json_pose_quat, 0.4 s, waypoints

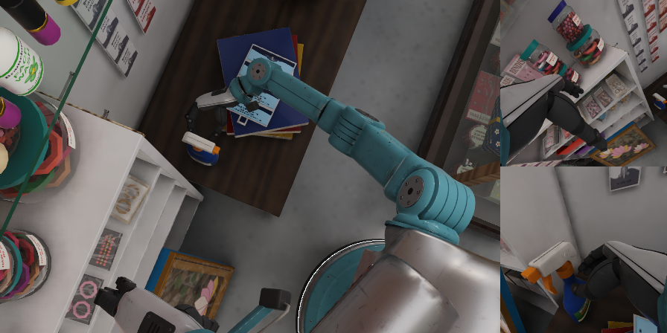R 638 -276 152, -5 79 -60, 100 6 -1, 29, tips 16 25 123, 21 68 125, 4 70 125. L 494 36 852, 0 0 -100, -100 0 0, 96, tips 15 12 123, 21 -106 124, 4 -106 125. Camera 431 -71 1525, 5 -12 -99, -92 -38 0
{"right": {"position": [0.638, -0.276, 0.152], "rotation": [0.326, -0.616, -0.650, -0.303], "gripper": 0.029, "thumb": [0.016, 0.025, 0.123], "index": [0.021, 0.068, 0.125], "middle": [0.004, 0.070, 0.125]}, "left": {"position": [0.494, 0.036, 0.852], "rotation": [0.001, -0.707, 0.707, -0.001], "gripper": 0.096, "thumb": [0.015, 0.012, 0.123], "index": [0.021, -0.106, 0.124], "middle": [0.004, -0.106, 0.125]}}

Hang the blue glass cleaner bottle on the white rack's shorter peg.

{"right": {"position": [0.635, -0.246, 0.152], "rotation": [0.326, -0.617, -0.650, -0.303], "gripper": 0.037, "thumb": [0.015, 0.021, 0.125], "index": [0.021, 0.073, 0.125], "middle": [0.004, 0.073, 0.125]}}
